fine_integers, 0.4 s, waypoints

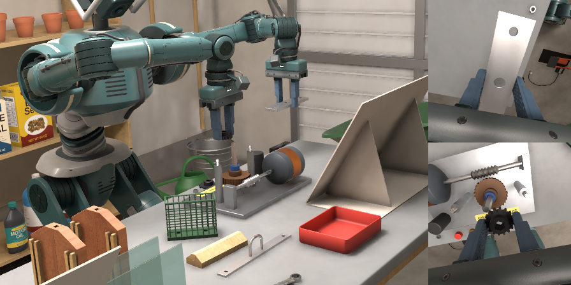R 451 -25 173, 1 1 -100, -1 -100 -1, 37. L 409 324 171, 0 0 -100, -100 1 0, 40. Base. Camera 1489 -1330 625, -61 74 -27, 78 62 -6
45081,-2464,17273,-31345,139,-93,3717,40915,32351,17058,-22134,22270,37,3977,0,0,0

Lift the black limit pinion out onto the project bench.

35387,-11930,10552,-31346,139,-35,70,40911,32325,17119,-22138,22257,36,2979,-12,2,1
